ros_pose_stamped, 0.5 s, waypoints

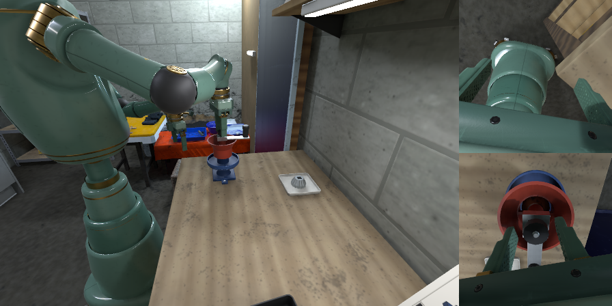R 415 -304 195, 0 0 -100, 24 97 0, 50. L 348 -22 55, 0 0 -100, 0 -100 0, 110. Base. Camera 46 -913 473, 49 74 -46, 83 -56 -3
right_pose: {position: {x: 0.4145, y: -0.3044, z: 0.1947}, orientation: {x: -0.119, y: -0.993, z: -0.001, w: 0.001}}
right_gripper: {position: 0.0503}
left_pose: {position: {x: 0.3475, y: -0.0219, z: 0.0551}, orientation: {x: -1.000, y: 0.000, z: 0.000, w: 0.000}}
left_gripper: {position: 0.1100}
base: {forward: 0.0000, left: 0.0000, turn_left: 0.000}

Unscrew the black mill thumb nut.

right_pose: {position: {x: 0.4156, y: -0.3046, z: 0.1945}, orientation: {x: -0.119, y: -0.993, z: -0.001, w: 0.000}}
right_gripper: {position: 0.0153}
left_pose: {position: {x: 0.3475, y: -0.0219, z: 0.0550}, orientation: {x: -1.000, y: 0.000, z: 0.000, w: 0.000}}
